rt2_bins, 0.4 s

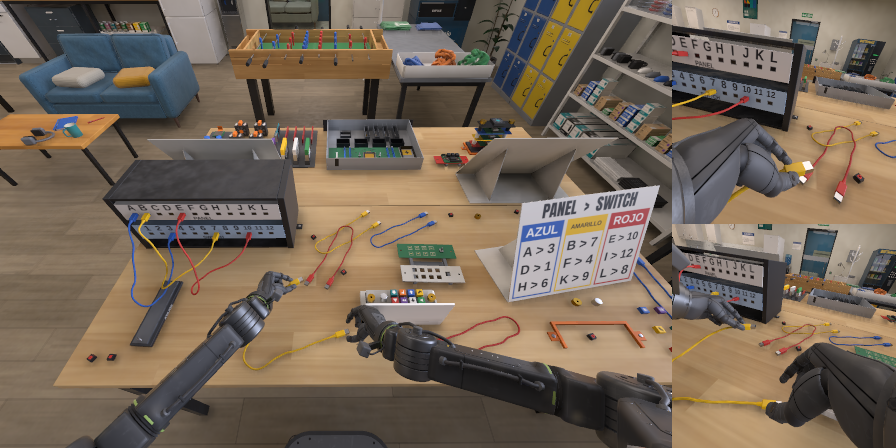R 367 -33 102, -1 53 -85, 100 1 0, 17, tips 13 19 105, 13 60 105, 6 36 62, -8 34 56, -18 33 50. L 497 124 91, 39 -63 -67, -85 -52 0, 4, tips 13 -27 104, 13 -48 106, 6 -38 53, -9 -36 47, -18 -35 43. Base. Head 0 48. Camera 132 0 741, 67 0 -75, 0 -100 0

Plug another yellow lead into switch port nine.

0 124 133 100 128 129 91 200 128 128 128 128 128 128 128 128 128 128 128 128 128 128 128 128 128 128 128 128 128 255 128 128 128 128 128 128 128 128 128 128 128 128 128 128 128 128 128 128 128 128
